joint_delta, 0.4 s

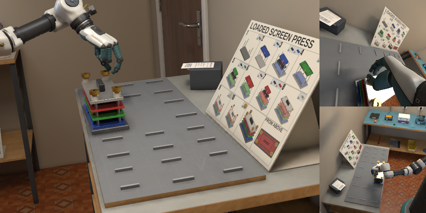R joints 45 -3 57 -37 -87 65, 625 -295 998, 1 0 -100, 40 -92 1, 10, tips 25 43 120, 23 68 125, 6 68 125, -10 41 60, -21 40 55. Torso joints 442. Base. Camera -191 -1424 1327, 63 70 -32, 73 -68 -7

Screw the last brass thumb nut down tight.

R497500497504499496548t485461503i500509500m500509501r500500505l500499504 B500500500
